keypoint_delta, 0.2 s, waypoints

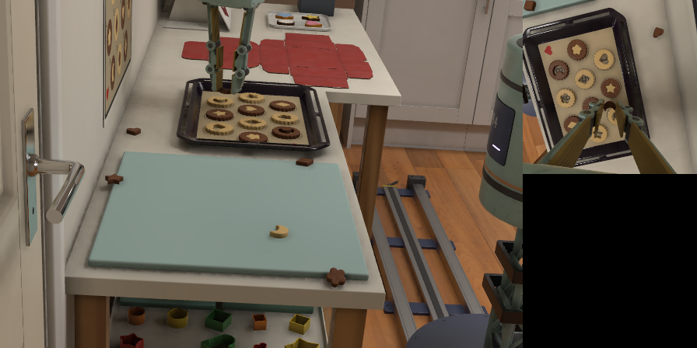R -33 529 1752, 0 100 -1, -94 1 33, 29. Camera 1399, 3 39 92, 100 -7 0

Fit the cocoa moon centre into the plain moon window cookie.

R490508534496501511501499497
